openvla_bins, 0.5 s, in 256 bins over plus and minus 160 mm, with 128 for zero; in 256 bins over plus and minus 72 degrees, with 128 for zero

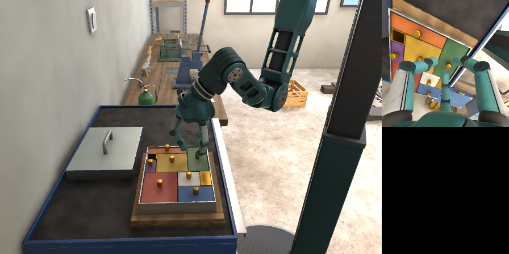R 8 54 783, -3 87 49, 100 6 -4, 37, tips 0 -27 152, 23 13 153, -23 13 152. Base. Camera 1485, 0 -87 -49

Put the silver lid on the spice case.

31 99 149 129 124 125 64 128 128 128 128 128 128 128 128 128 128 128 128
